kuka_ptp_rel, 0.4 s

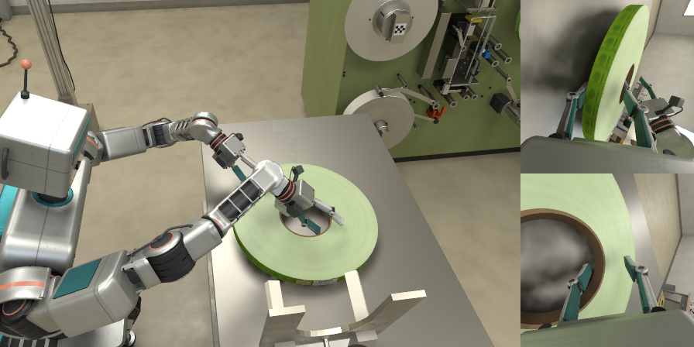R joints 133 1 -109 48 -123 79 -43, 910 -84 1008, 69 -13 -71, 67 -26 69, 74. L joints 88 35 -43 109 -141 82 82, 740 102 1009, 63 -59 -51, 36 -35 86, 75. Torso joints 140. Camera 562 -918 2045, 12 71 -69, 99 -15 2

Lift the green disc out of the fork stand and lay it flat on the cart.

R: PTP_REL {A1 0.00, A2 0.13, A3 -0.08, A4 0.48, A5 -0.15, A6 -0.02, A7 0.40}
L: PTP_REL {A1 -1.08, A2 2.42, A3 0.58, A4 2.05, A5 1.34, A6 1.00, A7 -0.38}
L: GRIP(73.1)
